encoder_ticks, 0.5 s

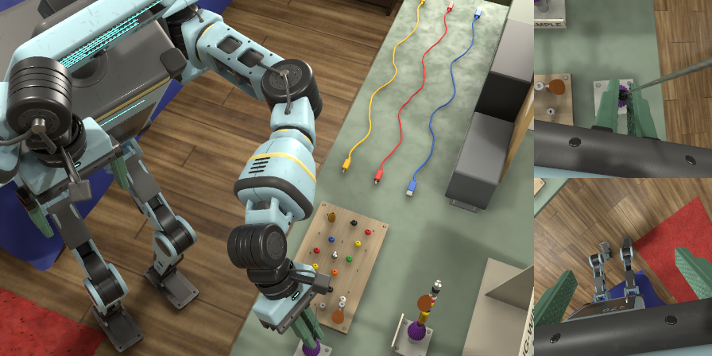R joints 169 28 -94 79 131 -115 59, 439 -164 407, 0 0 -100, 0 -100 0, 110. L joints 132 7 -103 66 -108 72 74, 707 37 107, 56 9 -82, 17 -99 1, 11. Torso joints 357. Base. Camera 982 -297 1142, -45 38 -81, 66 75 -1
3971,2367,979,2944,3533,736,2715,110,3553,2124,880,2803,816,2872,2895,11,357,0,0,2048

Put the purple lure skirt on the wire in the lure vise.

3971,2367,979,2944,3533,736,2715,110,3547,2124,876,2804,809,2869,2905,23,357,0,0,2048
